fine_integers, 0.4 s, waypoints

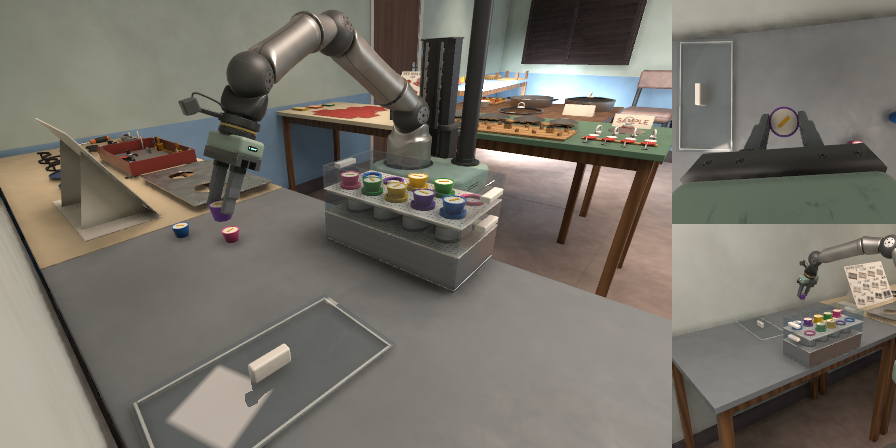R 774 93 174, 43 0 -90, -1 -100 0, 40. Base. Camera 1042 649 405, -64 -64 -43, -69 72 -4
77353,9347,17409,30641,-174,6914,3978,0,0,0

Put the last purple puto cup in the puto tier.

62180,13638,22136,30623,-27,6822,3758,1,15,0
